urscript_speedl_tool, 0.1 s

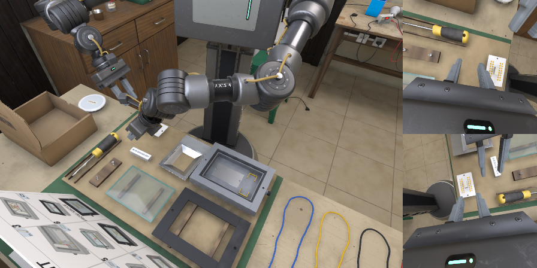R -228 523 634, 49 82 -29, -51 0 -86, 28. L -196 574 531, -49 82 29, 50 0 86, 38. Base. Camera 651, 2 74 68, 100 -3 0

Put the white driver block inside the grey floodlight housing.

speedl(in_tool([0.000, 0.000, 0.000, 0.00, 0.00, 0.00]), a=5) # right
rq_move(189) # right
speedl(in_tool([-0.066, -0.082, -0.057, 0.04, 0.00, -0.06]), a=5) # left
rq_move(168) # left
set_base([0.000, 0.000, 0.00])
